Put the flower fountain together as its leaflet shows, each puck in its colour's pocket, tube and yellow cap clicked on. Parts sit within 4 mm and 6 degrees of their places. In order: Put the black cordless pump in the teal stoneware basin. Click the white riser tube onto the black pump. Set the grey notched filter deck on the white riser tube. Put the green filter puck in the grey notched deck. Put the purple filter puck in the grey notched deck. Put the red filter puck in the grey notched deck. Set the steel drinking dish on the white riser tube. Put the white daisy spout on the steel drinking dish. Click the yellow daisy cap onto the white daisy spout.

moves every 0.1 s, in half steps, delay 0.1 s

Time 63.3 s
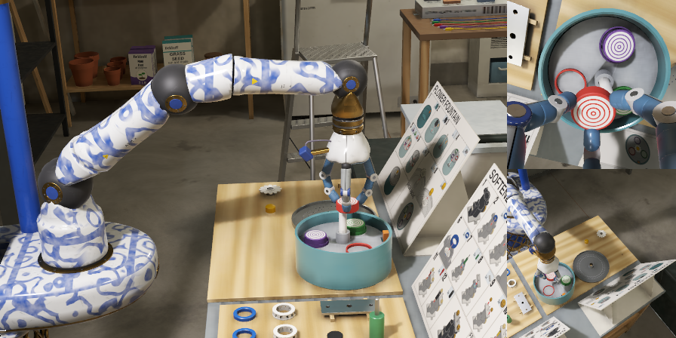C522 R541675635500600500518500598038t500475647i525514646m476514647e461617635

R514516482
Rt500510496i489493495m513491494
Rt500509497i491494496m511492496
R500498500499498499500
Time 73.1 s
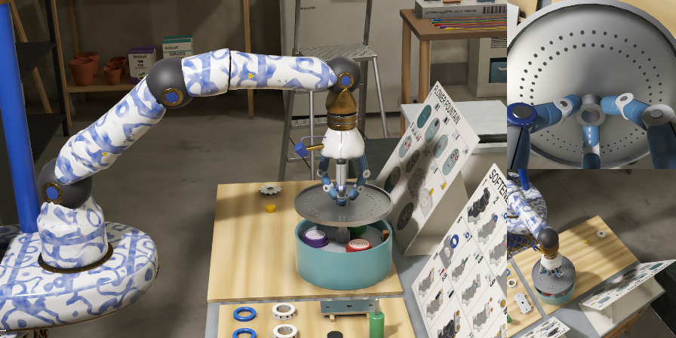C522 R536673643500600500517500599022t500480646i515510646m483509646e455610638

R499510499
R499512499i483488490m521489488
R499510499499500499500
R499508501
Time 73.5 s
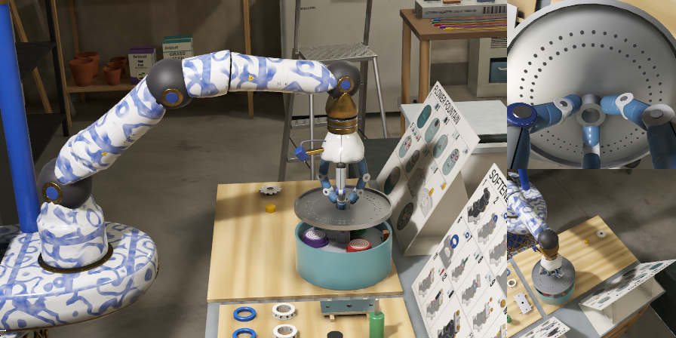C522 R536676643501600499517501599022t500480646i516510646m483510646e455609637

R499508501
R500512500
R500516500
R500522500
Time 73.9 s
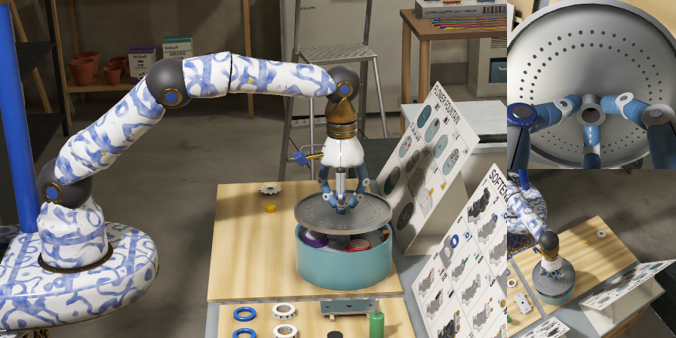C522 R536679643501600499517501599022t500480646i516510646m483510646e455610637

R500528500
R500532500
R497528500
R497520500
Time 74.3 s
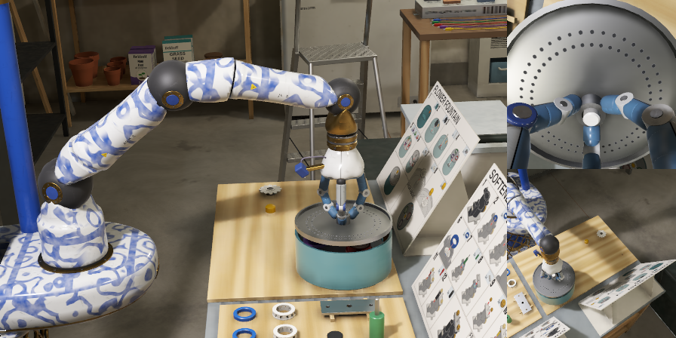C522 R536685643501600499517501599022t500480646i516510646m483510646e456611637

R500512500
R500508500
R499504501
hold
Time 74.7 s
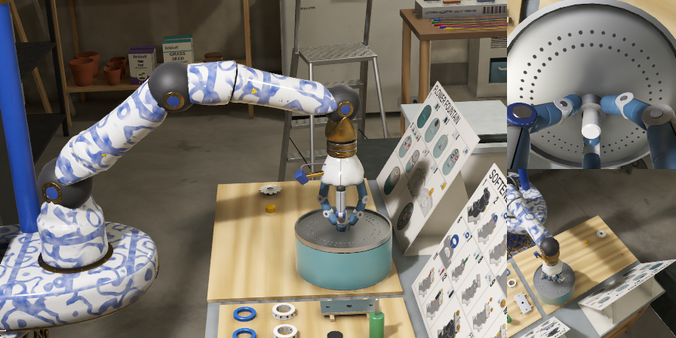C522 R536688643501600499517501599022t500480646i516510646m483510646e456611636

R500500500
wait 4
Rt500508497i491494496m510493495
R500498500t500499500i499500500m501500500
Ri501500500m499500500
Rt500499500i501501500m499501500
Rt500499499i501501499m499501499
Rt500498499i502501499m498501499
Rt500494500i506503500m494503500
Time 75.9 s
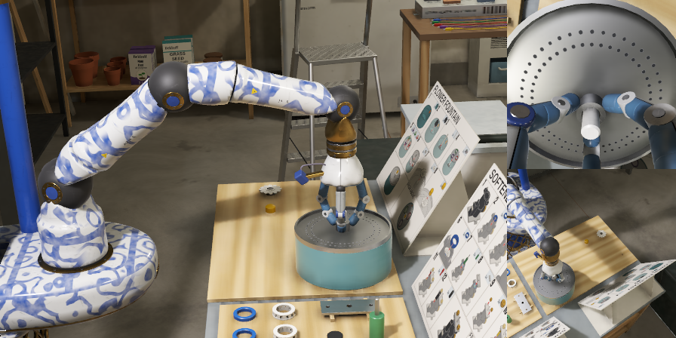C522 R536688643501600499517501599028t500478646i518511646m481511647e456611636

Rm495503500
hold
R500494500t500498500i503501500m498501500
R500472500t500493500i507504500m493504500
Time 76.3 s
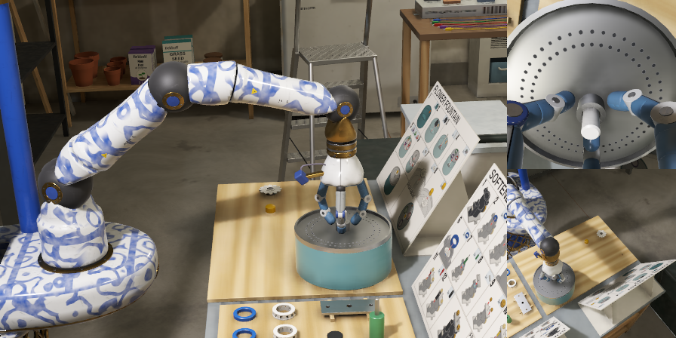C522 R536688643501600499517501599039t500472646i524514646m476514646e456611636

R497452506501500499500t500488500i511506500m489506500
R487446531500502492500t500484500i514508500m486508500
R478454558499504482500t500487500i512507500m488507500
R470474577501506469500t500492500
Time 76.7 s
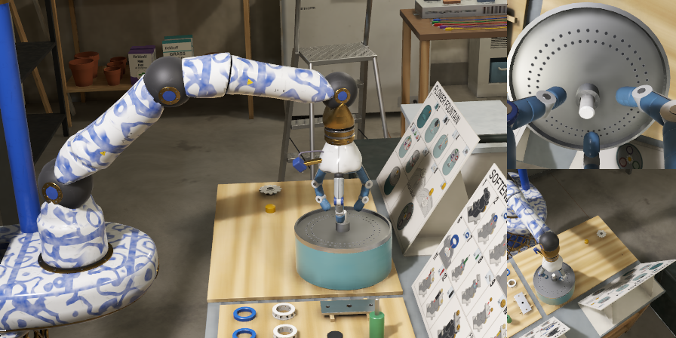C522 R535678648506600499518500598066t500458646i535520646m465521647e449603639

R467496579506506459500
R465510578511506452500
R465514578512506448500
R464518579516506450500
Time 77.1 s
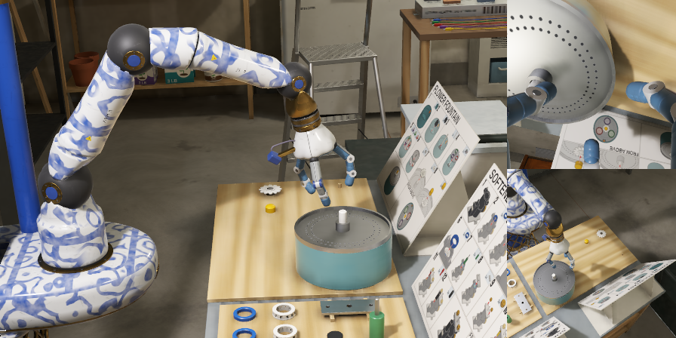C522 R529678665536593502521489597078t500453646i541524646m459524646e430590646

R461520585522506456500
R460524593525506469500
R462526597526504484500
R462530600524504497500
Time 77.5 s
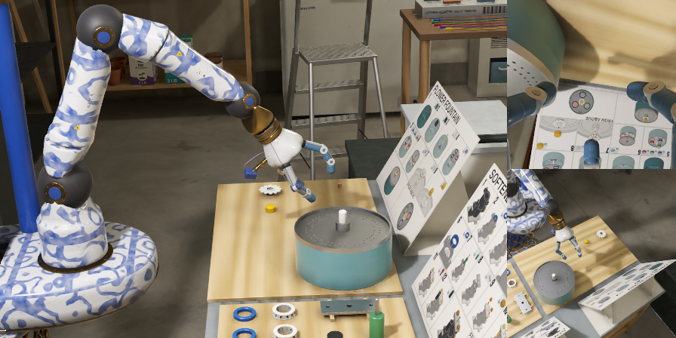C522 R522682684561578514519469593079t500453646i541524646m459524646e421585657

R463530599522504504500
R463532602519504515500
R466532599512504527500e539516507
R472532596501506540500
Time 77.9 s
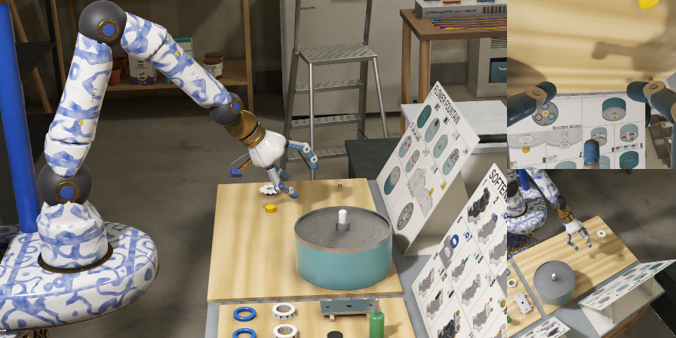C522 R514689706557579523525456586079t500453646i541524646m459524646e425587664

R473530595492506551500
R472530591485506557500
R474530587481504556500
R475534585477504549500
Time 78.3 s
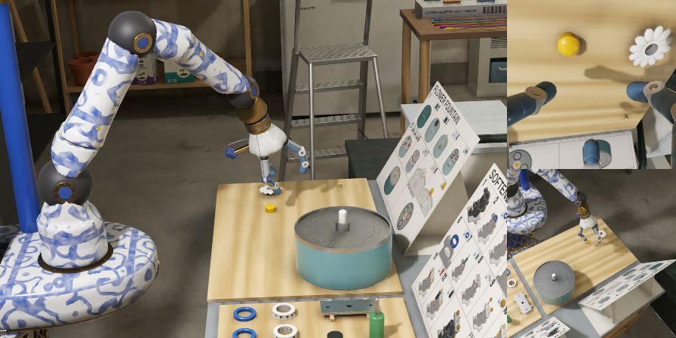C522 R507696725525596514543476587079t500453646i541524646m459524646e442598670

R474538584477506540500
R476534568485504525500
R484528547491502511500
R492514524497502503500
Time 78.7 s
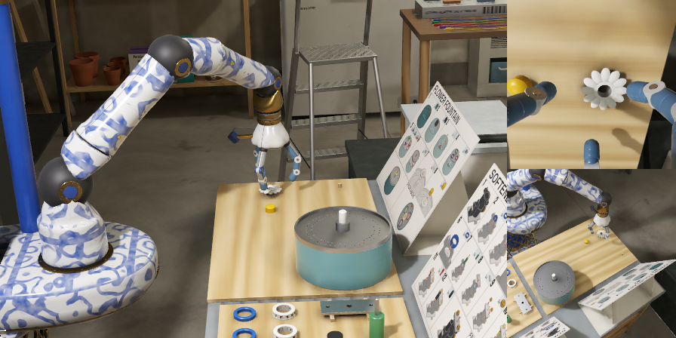C522 R502703741501600501549499587079t500453646i541524646m459524646e452612685

hold
hold
hold
R500510500t500503500i498499500m502498500
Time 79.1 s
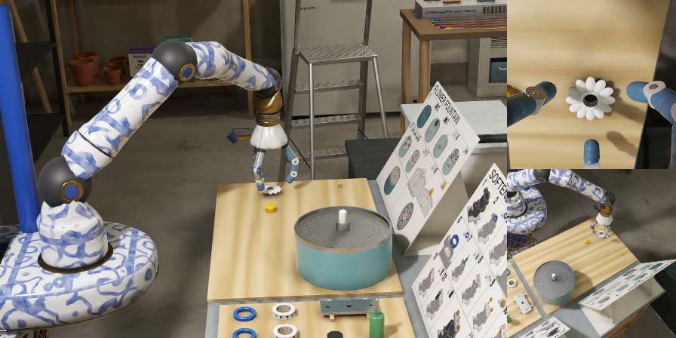C522 R501704743500600500550500587079t500453646i541524646m459524646e452612685

R499518499t500505500i496497500m504497500
R499522499t500505500
R500520500t500505500i496498500m504498500
R500514500t500505500i496498500m504498500
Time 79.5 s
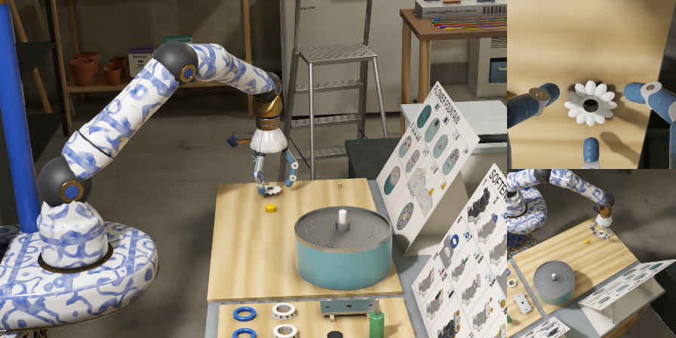C522 R501708743500600500550500587070t500457647i538521646m462521647e453614686

R500508500t500505500i496498500m504498500
Rt500505500i496498500m504498500
Rt500505500i496498500m504498500
Rt500505500i496498500m504498500
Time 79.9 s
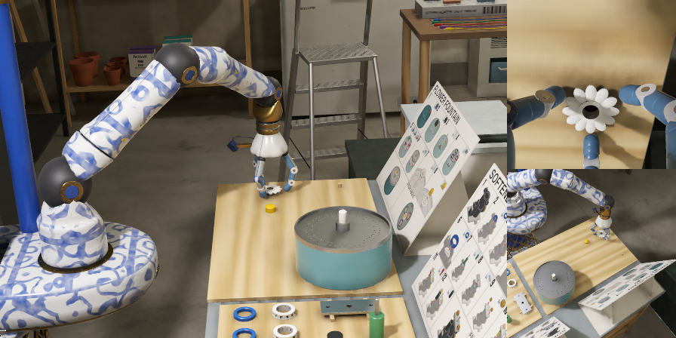C522 R501710743500600500550500587060t500464647i533519647m467519647e453614686

Rt500505500i496498500m504498500
Rt500505500i496498500m504498500
Rt500501499i498499499m502499499
Rt500504498i494496498m506496498
Rt500508497i489493496m511493496
Rt500509498m511493497
